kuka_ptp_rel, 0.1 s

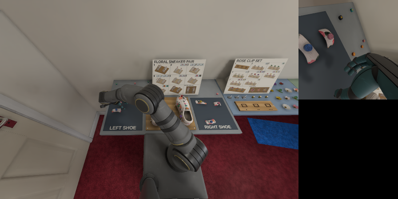R joints -44 49 19 80 -52 66 79, 391 342 887, -21 -36 -91, 98 -6 -20, 42, tips 12 11 104, 20 67 105, 6 67 105. Torso joints 576. Base. Head 0 56. Camera 11 160 1536, 56 0 -83, 0 -100 0

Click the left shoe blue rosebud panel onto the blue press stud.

PTP_REL {A1 -1.98, A2 1.95, A3 -0.94, A4 -2.94, A5 0.45, A6 -0.49, A7 6.19}
GRIP(42.4)
